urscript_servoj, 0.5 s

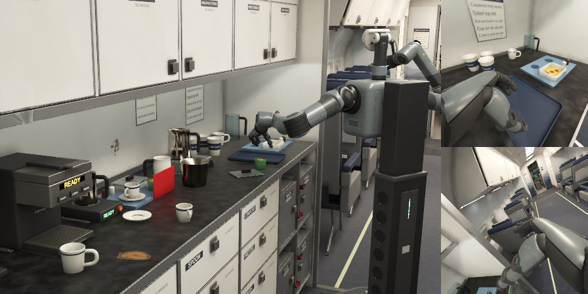R joints -8 70 74 143 -103 95 -66, 371 -298 463, 81 43 -40, 46 -89 -2, 96, tips 17 -13 122, 29 106 123, 6 107 125, -18 107 121. L joints -30 72 10 132 61 -36 56, 476 317 95, 14 -55 -82, -97 -23 -1, 70, tips 16 -4 124, 27 -90 125, 6 -90 125, -13 -40 66. Torso joints 729. Base. Camera -1722 1887 664, 84 -50 -21, -51 -86 0
servoj([-0.1473, 1.2287, 1.2931, 2.5008, -1.8051, 1.6592, -1.1584]) # right
rq_move(0) # right
set_thumb([0.017, -0.013, 0.122]) # right
set_index([0.029, 0.106, 0.123]) # right
set_middle([0.006, 0.107, 0.125]) # right
set_ring([-0.018, 0.107, 0.121]) # right
servoj([-0.5266, 1.2530, 0.1752, 2.3097, 1.0596, -0.6271, 0.9849]) # left
rq_move(70) # left
set_thumb([0.016, -0.004, 0.124]) # left
set_index([0.027, -0.090, 0.125]) # left
set_middle([0.006, -0.090, 0.125]) # left
set_ring([-0.013, -0.040, 0.066]) # left
set_torso([0.729])
set_base([0.000, 0.000, 0.0000])

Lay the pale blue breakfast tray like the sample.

servoj([-0.1466, 1.2325, 1.2934, 2.4994, -1.8047, 1.6608, -1.1566]) # right
servoj([-0.9113, 0.9969, 0.5820, 2.3425, 1.3345, -0.6779, 0.6339]) # left
set_thumb([0.017, -0.004, 0.124]) # left
set_base([0.000, 0.000, 0.0003])
